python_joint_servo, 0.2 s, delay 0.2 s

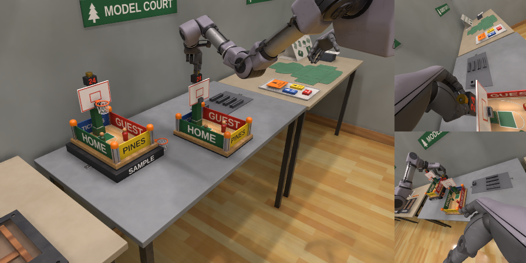R joints 0 50 128 97 -82 44, 349 -213 410, -56 67 -48, 82 38 -43, 96, tips 15 -12 123, 26 105 124, 5 106 125, -16 106 122, -40 102 103. L joints 41 6 71 29 -84 -40, 661 248 314, 0 1 -100, -75 66 0, 19, tips 16 -29 124, 22 -62 125, 5 -63 125, -12 -43 55, -28 -40 51. Torso joints 662. Base. Camera -505 947 753, 75 -45 -49, -51 -86 1
right.servo_j([0.009, 0.876, 2.235, 1.689, -1.433, 0.768])
right.gripper.move(0.096)
right.move_thumb(0.015, -0.012, 0.123)
right.move_index(0.026, 0.105, 0.124)
right.move_middle(0.005, 0.106, 0.125)
right.move_ring(-0.016, 0.106, 0.122)
right.move_little(-0.040, 0.102, 0.103)
left.servo_j([0.710, 0.098, 1.244, 0.498, -1.459, -0.695])
left.gripper.move(0.019)
left.move_thumb(0.016, -0.029, 0.124)
left.move_index(0.022, -0.062, 0.125)
left.move_middle(0.005, -0.063, 0.125)
left.move_ring(-0.012, -0.043, 0.055)
left.move_little(-0.028, -0.040, 0.051)
torso.move(0.662)
base.move(0.000, 0.000, 0.000)

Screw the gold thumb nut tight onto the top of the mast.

left.servo_j([0.873, 0.139, 0.967, 0.697, -1.587, -1.134])
left.gripper.move(0.005)
left.move_thumb(0.016, -0.030, 0.124)
left.move_index(0.022, -0.061, 0.125)
left.move_middle(0.005, -0.062, 0.125)
left.move_ring(-0.012, -0.042, 0.056)
left.move_little(-0.027, -0.040, 0.051)
